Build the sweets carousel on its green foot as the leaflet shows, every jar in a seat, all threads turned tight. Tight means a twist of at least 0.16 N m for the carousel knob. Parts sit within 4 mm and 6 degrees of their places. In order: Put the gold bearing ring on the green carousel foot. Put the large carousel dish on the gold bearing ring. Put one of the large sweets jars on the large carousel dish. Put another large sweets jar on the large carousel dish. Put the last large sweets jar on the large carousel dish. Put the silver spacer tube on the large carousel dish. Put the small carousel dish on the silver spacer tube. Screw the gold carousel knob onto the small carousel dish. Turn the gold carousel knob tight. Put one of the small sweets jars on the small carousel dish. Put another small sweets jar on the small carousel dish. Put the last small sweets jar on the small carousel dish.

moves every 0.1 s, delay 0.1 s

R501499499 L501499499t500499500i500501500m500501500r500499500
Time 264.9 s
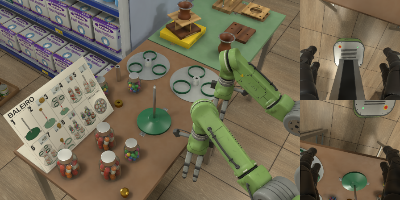C547 R569750472500600500464500407126t518426647i518574647m482574647r482426647e626714428 L538750411500600500536500593126t518574647i518426647m482426647r482574647e582703349

R493501503t500506500i500494500m500494500r500506500 L495499497500495500500t500494500i500506500m500506500r500494500
R480503509500499500500t500512500i500489500m500489500r500511500e483498512 L487499493500487499500t500488500i500512500m500512500r500488500
R467505517500498500500i500489500m500489500r500511500e473495519 L476500488500478498500t500488500i500512500m500512500r500488500
R459507522500497500500t500509499i500489499m500489499r500511499e466495524 L466500484500470497500t500491500i500511500m500511500r500489500
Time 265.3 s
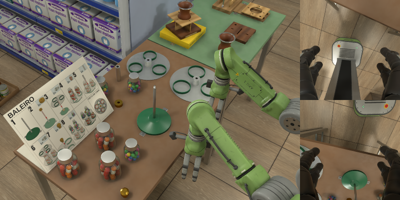C547 R563751475500600500465500406115t518435647i518566647m482566647r482434647e623713431 L535750409501600500523500597114t518565647i518435647m482435647r482565647e581703350

R460509516501494504500t500506500i500489500m500489500r500511500 L460500481500464497500t500494500i500511500m500511500r500489500
R466509503503490510500t500505500i500489500m500489500r500511500 L457499480500462497500t500495500i500504500m500504500r500496500
R473509486504487515500t500506500i500495500m500495500r500505500 L459499479501462497500t500495500i500504500m500504500r500496500
R478510470504487518500t500507500i500496500m500496500r500504500 L461499478501462497500t500499500
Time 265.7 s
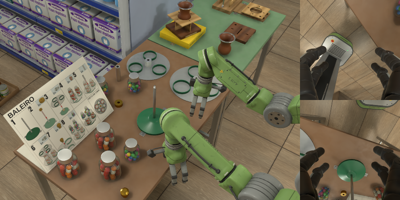C547 R547756480493600501476500403094t518443647i518553647m482553647r482447647e612715438 L517750402506600502471500596096t518557647i518445647m482445647r482555647e573704352

R481511468503491515500i500500499m500500499r500500499 L462499479501462498500t500495501i500517500m500517500r500483500
R482511477502495509500t500505501i500485500m500485500r500515500 L462499480502462498500t500501500i500502500m500502500r500498500
R486508488500498505500t500499500i500498500m500498500r500502500 L462500481503462499500t500498500i500503500m500503500r500497500
R493504496t500501500i500498500m500498500r500502500 L461501482503462499500t500499499i500494499m500494499r500506499
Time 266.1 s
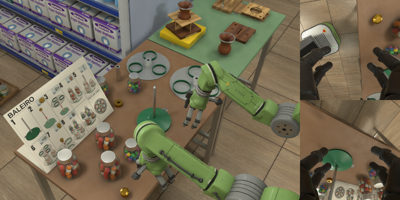C547 R538760470476597504488501401080t518450647i518546647m482546647r482454647e618722433 L500750394508599509424500565085t518554647i518453647m482453647r482547647e562705352

Rt500501499i500505500m500505500r500495500 L463502482503462499500
L464501482503462500500
L465501481504462500500
L464500481504462501500i500499500m500499500r500501500
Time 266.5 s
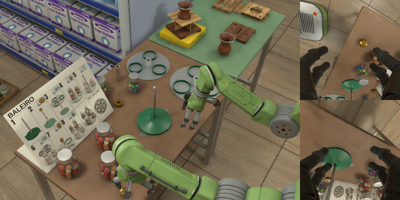C547 R537761469475597503488500401082t518451646i518548647m482548647r482452647e618722433 L484751387503599516401500514088t518552647i518449646m482449646r482552646e553707350

L465501481504463501500
L465501483503465502500
L472501486502471502500
L480500490502479502500
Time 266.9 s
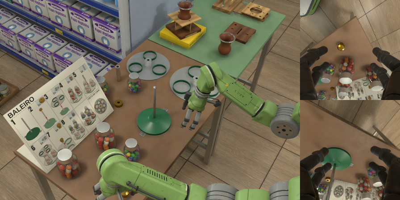C547 R537761469475597503488500401082t518451646i518549647m482549647r482451647e618722433 L470752380494598520406501467088t518552647i518448646m482448646r482552646e546709348

L489499494501488502500
hold
L501499500500499501500
hold
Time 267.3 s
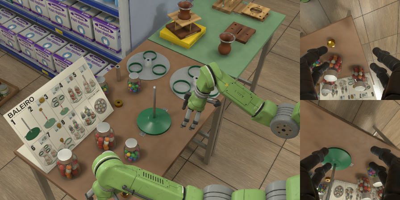C547 R537761469475597503488500401082t518451646i518549647m482549647r482451647e618722433 L463752377488597520415500448088t518552647i518448646m482448646r482552646e544709347

hold
hold
L502499500
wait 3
B502497500
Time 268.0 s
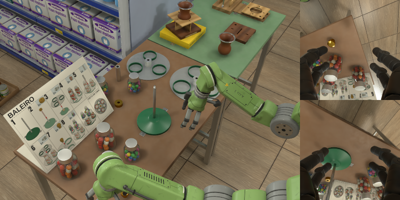C547 R537761469475597503488500401082t518451646i518549647m482549647r482451647e618722433 L463752377487597520415500448088t518552647i518448646m482448646r482552646e545709347

B509489500
L501499501 B518479500
B526469500
B532461500
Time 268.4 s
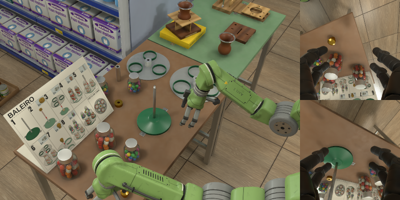C547 R535760473474597504488500401082t518451646i518549647m482549647r482451647e616722438 L462752381487597521415500448088t518552647i518448646m482448646r482552646e542709352

B537455500
B540452500
B540452500
B537454500
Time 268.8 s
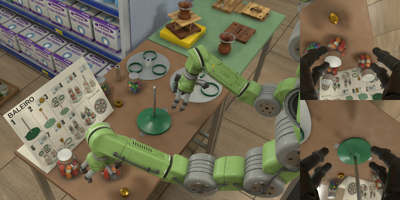C547 R528761494475597503488500401082t518451646i518549647m482549647r482451647e608722461 L455752402487597520415500448088t518552647i518448646m482448646r482552646e535709375

B534458500
B529465500
B521475500
R501498497501500500500 B513484500
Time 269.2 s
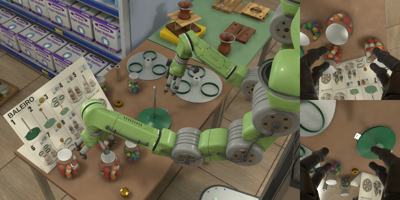C547 R520761520475597502488499401082t518451646i518549647m482549647r482451647e601722482 L447752428487597520415499448088t518552647i518448646m482448646r482552646e528709397

hold
R502497495
hold
hold
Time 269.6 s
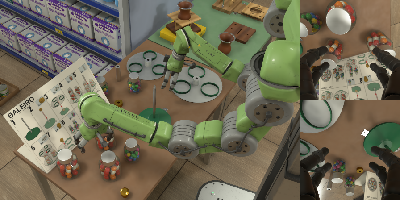C547 R518761525475597503488500401082t518451646i518549647m482549647r482451647e600722487 L445752433488597520415500448088t518552647i518448646m482448646r482552646e527709401

hold
hold
hold
hold
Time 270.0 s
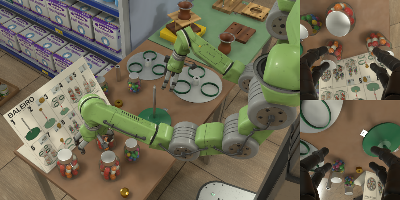C547 R518761524475597503488500401082t518451646i518549647m482549647r482451647e599722487 L445752432487597520415500448088t518552647i518448646m482448646r482552646e526709402

hold
hold
R504500499500509501500t500502500i500499500m500499500r500501500
R506501499501520502500t500506500i500493500m500493500r500507500
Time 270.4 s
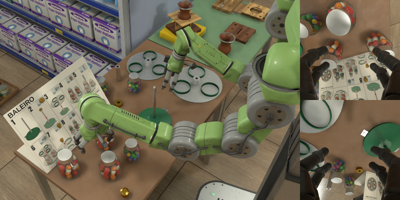C547 R518761524475597503488500401082t518451646i518549647m482549647r482451647e600722487 L445752432487597520415500448088t518552647i518448646m482448646r482552646e526709402

R507501499501530503500t500502500i500498500m500498500r500502500
R507501499502537503500t500505500i500494500m500494500r500506500
R511502499502541503500t500498500i500502500m500502500r500498500
R514503498503542504500
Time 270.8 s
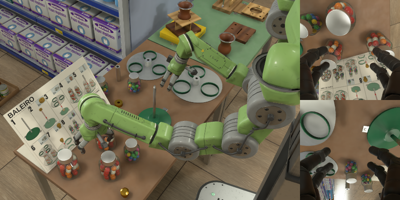C547 R521761524475596515449500414074t518455646i518545647m482545647r482455647e604724485 L445752432487597520415500448088t518552647i518448646m482448646r482552646e526709402

R520505498505542504500
R525507498506541504500
R529508499507540503500
R529508499506538502500
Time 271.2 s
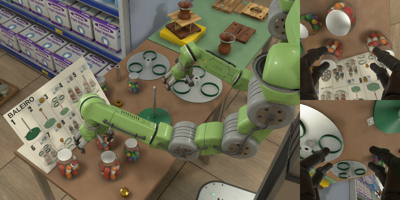C547 R529763524485593534409500459078t518453646i518547647m482547647r482453647e610726482 L445752432487597520415500448088t518552647i518448646m482448646r482552646e526709402

R522506499505530501500
R513504500503520500500
R506502500501511499500
hold
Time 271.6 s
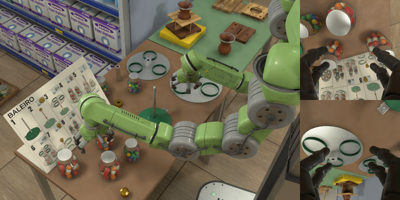C547 R538766524499590544400499499078t518453646i518547647m482547647r482453647e612727482 L445752432487597520415500448088t518552647i518448646m482448646r482552646e526709402

hold
hold
hold
R502499500
R502499500
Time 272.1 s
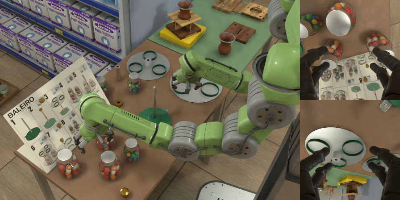C547 R539766524503590544400500506078t518453646i518547647m482547647r482453647e612727482 L445752432487597520415500448088t518552647i518448646m482448646r482552646e526709402

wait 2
B500499497
B500495487
B500490473
B500485459
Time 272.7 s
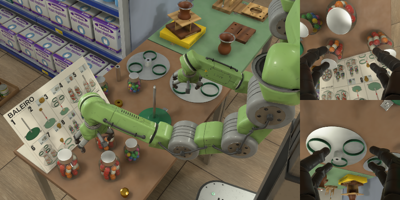C547 R541766525503590544400500507078t518453646i518547647m482547647r482453647e613727482 L445752435488597520414500449088t518552647i518448646m482448646r482552646e526709404

B500481448
B500477438
B500475430
B500473426
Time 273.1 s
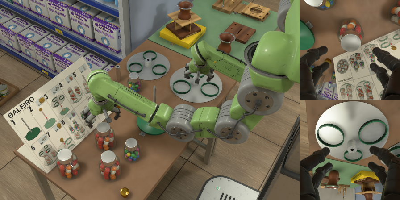C547 R559766542510590543402500522078t518453646i518547647m482547647r482453647e624727489 L451752466491597522407500462088t518552647i518448646m482448646r482552646e526709423

B499473424
B499473426
B499475430
B500477437
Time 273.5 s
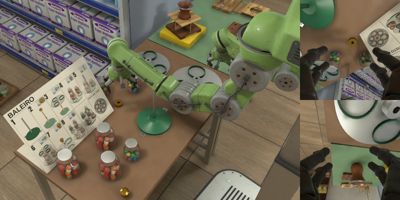C547 R590766561519590540410500543078t518453646i518547647m482547647r482453647e641727494 L468752511496597523401500484088t518552647i518448646m482448646r482552646e532709452

B500481447
B500485458
B500490471
B500495486
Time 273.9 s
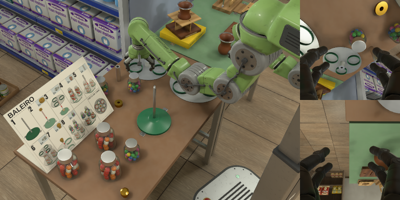C547 R613766570525590536417500556078t518453646i518547647m482547647r482453647e655727496 L486752539499597523400499499088t518552647i518448646m482448646r482552646e540709473

hold
hold
hold
hold
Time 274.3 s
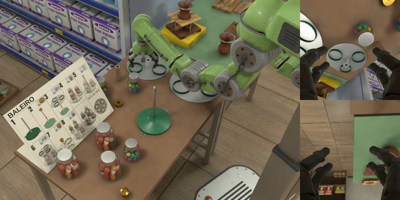C547 R619766571526590536419500559078t518453646i518547647m482547647r482453647e657727496 L490752545500597524400500502088t518552647i518448646m482448646r482552646e541709476

R502500500
hold
hold
hold
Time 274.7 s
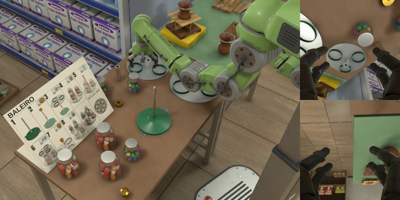C547 R619766571526590536419500559078t518453646i518547647m482547647r482453647e657727496 L490752545500597524400500502088t518552647i518448646m482448646r482552646e541709475

hold
L495501494502492500500t500499500i500501500m500501500r500499500
L488504488504482500500t500493500i500510500m500510500r500490500
L480507480506473501500t500497500i500503500m500503500r500497500
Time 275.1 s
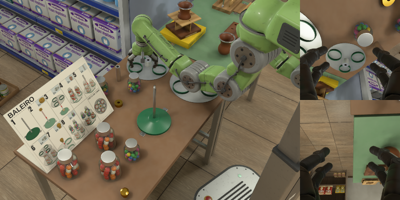C547 R619766571526590536419500559078t518453646i518547647m482547647r482453647e657727496 L489752544499597524400500498088t518552647i518448646m482448646r482552646e542710475

L473510474508467502500t500494500i500510500m500510500r500490500
L472511472509463504500t500501500i500498500m500498500r500502500
L473511472509462506500
L477510475508462507500
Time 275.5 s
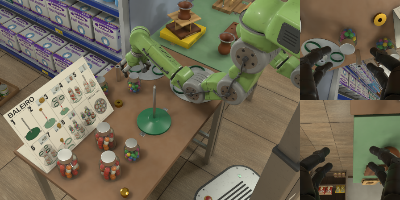C547 R619766571526590536419500559078t518453646i518547647m482547647r482453647e657727496 L478756535484594531411500453075t518546647i518456646m482456646r482544646e545717466

L480510479508462508500
L483513483506462510500
L484516485505462511500i500499500m500499500
L483521487503462511500
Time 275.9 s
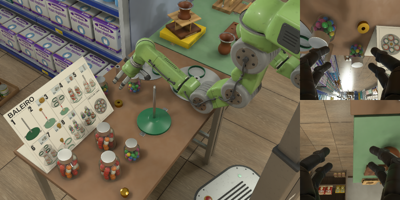C547 R619766571526590536419500559078t518453646i518547647m482547647r482453647e657727496 L468761525457587525450500413081t518549647i518452646m482452646r482548646e551723461

L482526488502462510500
L484531491500462509500
L488533494499465509500
L493526497499474507500
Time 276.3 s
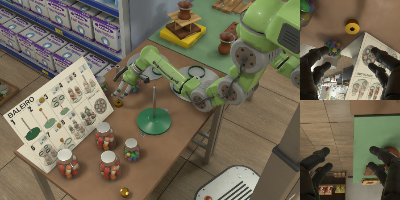C547 R619766571526590536419500559078t518453646i518547647m482547647r482453647e657727497 L459772519439580497504500400081t518549647i518451646m482451646r482548646e551724465

L498519498499482505500
L500509499499491503500
hold
hold
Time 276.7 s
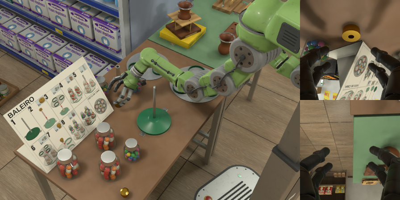C547 R619766571526590536419500559078t518453646i518547647m482547647r482453647e657727496 L457781518437574479532500405081t518549647i518451646m482451646r482548646e546720474

hold
L502508499t500497500i500503500m500503500r500497500
L503516499t500492500i500509500m500509500r500491500
L503519499t500488500i500513500m500513500r500488500
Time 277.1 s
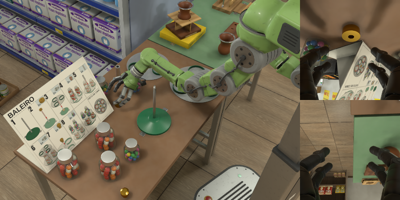C547 R619766571526590536419500559078t518453646i518547647m482547647r482453647e657727496 L457782518437574479532500405081t518548647i518451646m482451646r482548646e546720474

L502517499500500500500i500512500m500512500r500488500
L501512499t500490500i500512500m500512500r500488500
L501505499t500489500i500512500m500512500r500488500
Lt500488500i500512500m500512500r500488500
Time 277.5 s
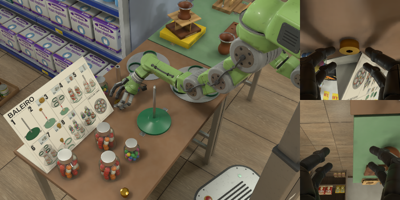C547 R619766571526590536419500559078t518453646i518547647m482547647r482453647e657727496 L458790518437574478532500405055t518536647i518465646m482465646r482535646e545719475

Lt500488500i500512500m500512500r500488500
Lt500488500i500501500m500512500r500488500
Lt500498499i500503499m500501499r500499499
Lt500495498i500510497m500505498r500496498
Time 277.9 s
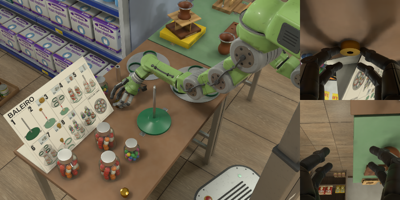C547 R619766571526590536419500559078t518453646i518547647m482547647r482453647e657727496 L458790518437574478532500405035t518525648i518473647m482479647r482521647e545719475

Lt500493496i500520494m500509496r500491496
Lt500490496i500520494m500512496r500488496
Lt500487496i500520494m500511496r500489496
Lt500486496m500506498
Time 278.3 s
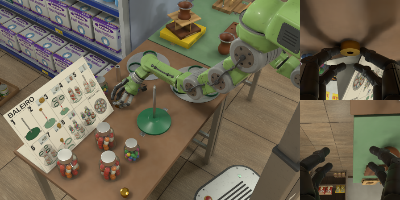C547 R619766571526590536419500559078t518453646i518547647m482547647r482453647e657727496 L458790518437574478532500405034t518525646i518475646m482487643r482513643e545719475

L501497500i500518495r500497499
L501488500
L502477499500499500500
L509465494500498500500
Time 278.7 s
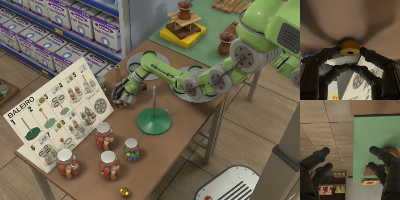C547 R619766571526590536419500559078t518453646i518547647m482547647r482453647e657727496 L458788518437574478532500405033t518524647i518475646m482492641r482508641e546720475

L516455489500498499500
L521448485500497499500
L522442484500497500500
L523441483500496500500
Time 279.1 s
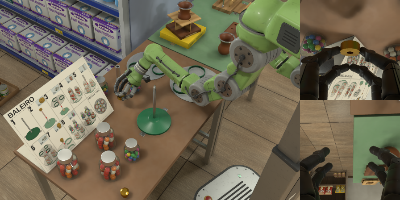C547 R619766571526590536419500559078t518453646i518547647m482547647r482453647e657727496 L464770514438575477535500406033t518524647i518475647m482492641r482507641e552723469

L524441483499495499500
L526443483499494499500
L528444482499493500500
L534449479499493501500
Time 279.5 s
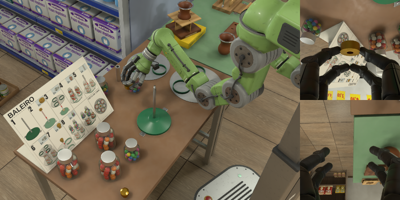C547 R619766571526590536419500559078t518453646i518547647m482547647r482453647e657727496 L474746507440576475539501408033t518524647i518475647m482492641r482507641e556722464

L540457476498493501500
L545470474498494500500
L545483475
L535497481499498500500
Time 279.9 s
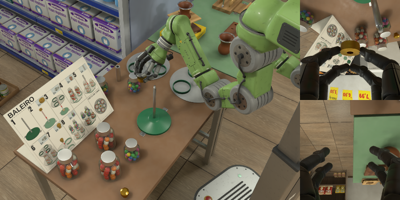C547 R619766571526590536419500559078t518453646i518547647m482547647r482453647e657727496 L490728497441575469546501411033t518524647i518475647m482492641r482507641e563718459

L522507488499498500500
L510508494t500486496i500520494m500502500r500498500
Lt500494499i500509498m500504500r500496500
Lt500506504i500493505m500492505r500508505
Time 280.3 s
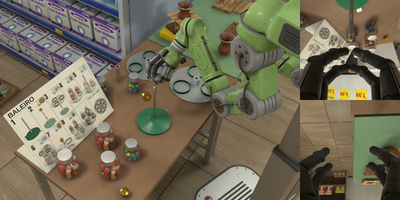C547 R619766571526590536419500559078t518453646i518547647m482547647r482453647e657727497 L501728491441574468548500412004t518512643i518492642m482493642r482507641e569718452

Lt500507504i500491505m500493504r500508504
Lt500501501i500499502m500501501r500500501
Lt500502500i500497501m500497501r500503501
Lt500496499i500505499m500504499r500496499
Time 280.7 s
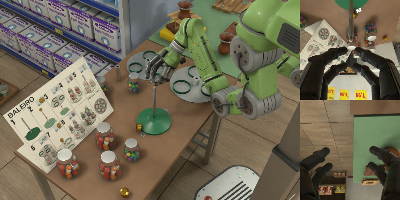C547 R619766571526590536419500559078t518453646i518547647m482547647r482453647e657727497 L500729491442574467548500412012t518516646i518487646m482488645r482513645e569718452

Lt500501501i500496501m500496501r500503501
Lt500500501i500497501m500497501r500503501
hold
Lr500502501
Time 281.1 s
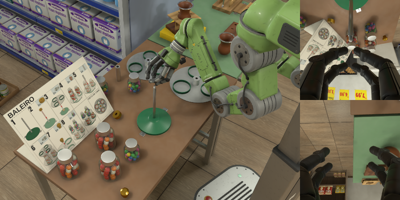C547 R619766571526590536419500559078t518453646i518547647m482547647r482453647e657727497 L500729491442574467548500412009t518514646i518489646m482488645r482512645e569718452

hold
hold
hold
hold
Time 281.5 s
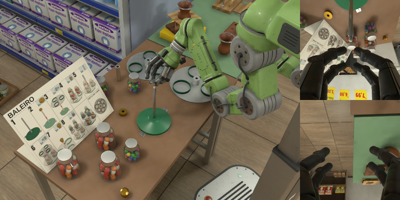C547 R619766571526590536419500559078t518453646i518547647m482547647r482453647e657727497 L501729491442574467548500412013t518515646i518486646m482486646r482515646e569718452

hold
L488506502501505500500t500506500i500493500m500493500r500506500
L474513505501510499500t500512500i500488500m500488500r500512500
L460522508501513497500t500516500i500483500m500483500r500517500
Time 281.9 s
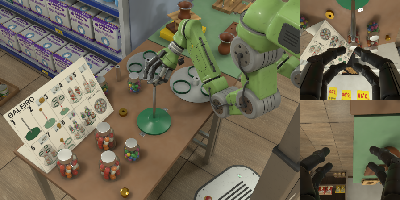C547 R619766571526590536419500559078t518453646i518547647m482547647r482453647e657727497 L497731492440575471544500410018t518517646i518483646m482483646r482517646e568720452

L451530509501515497500t500518500i500482500m500481500r500519500
L450539510502512498500t500518500i500481500m500481500r500519500
L455546511502507500500t500518500i500481500m500481500r500519500
L463552511501504501500i500486500m500486500
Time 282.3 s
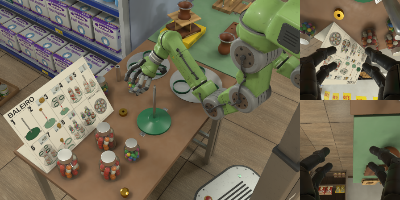C547 R619766571526590536419500559078t518453646i518547647m482547647r482453647e657727497 L477745497440578481529499404061t518539647i518462647m482462646r482538647e562725455

L472557511500505503500t500507500
L480559511500507504500
L488557510501508504500
L494546506501507503500
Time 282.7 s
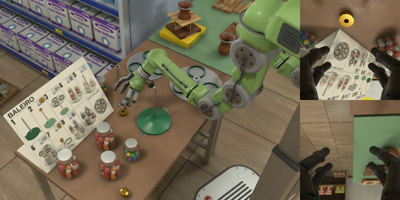C547 R619766571526590536419500559078t518453646i518547647m482547647r482453647e657727496 L465769503436576485522499402081t518549647i518452647m482451646r482548647e559728457

L498531503501506502500
L501516501
L501505500
hold
